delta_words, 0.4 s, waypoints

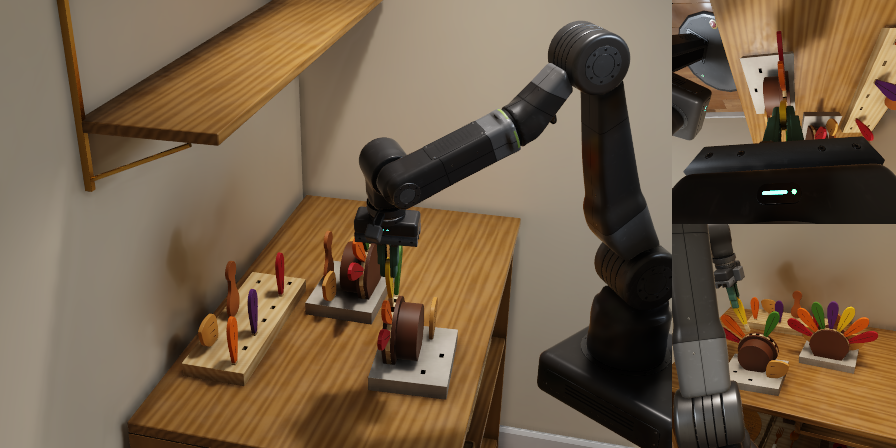R 84 797 1442, 4 98 17, -98 0 22, 7. Base. Camera 1046, -1 44 90, 100 2 0

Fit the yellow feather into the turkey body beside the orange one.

R right 1 down 5 away 3 tipaway 0 close 7 B500500500
